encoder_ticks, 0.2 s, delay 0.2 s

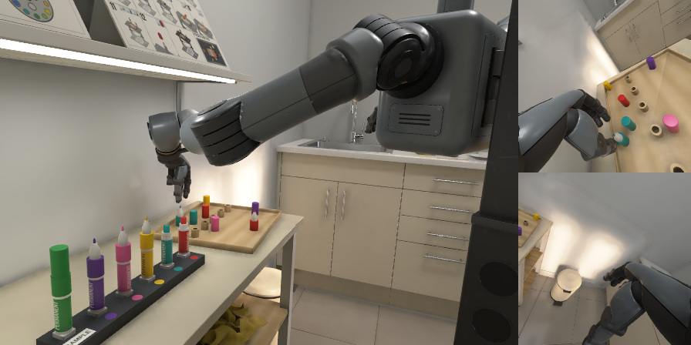R joints 48 147 -79 130 -48 22 159, 380 -424 282, 0 -1 -100, 100 -1 0, 96, tips 17 -13 122, 29 106 123, 6 107 125, -18 107 121. L joints 32 53 -34 90 73 -56 -21, 633 250 96, 0 0 -100, -69 73 0, 32, tips 17 -22 123, 26 -71 125, 6 -71 124, -13 -40 66. Torso joints 685. Base. Camera -230 814 358, 69 -70 -18, -71 -71 4
2592,3715,1153,3525,1498,2296,3852,96,17,-13,122,29,106,123,6,107,125,-18,107,121,2415,2646,1661,3069,2883,1406,1805,32,17,-22,123,26,-71,125,6,-71,124,-13,-40,66,685,0,0,2048

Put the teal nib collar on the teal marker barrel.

2592,3715,1154,3525,1498,2296,3852,96,17,-13,122,29,106,124,6,107,125,-18,107,121,2404,2614,1643,3021,2871,1441,1772,32,17,-22,123,26,-71,125,6,-71,124,-13,-40,66,685,0,0,2048
